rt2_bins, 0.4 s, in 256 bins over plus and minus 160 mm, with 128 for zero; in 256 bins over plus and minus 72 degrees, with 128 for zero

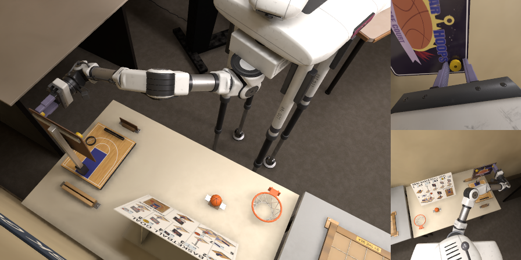R 879 -379 365, 96 28 2, -7 16 98, 33. Base. Camera 904 382 1220, -37 -35 -86, -72 70 2

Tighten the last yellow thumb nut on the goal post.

0 129 129 128 42 106 136 179 128 128 128
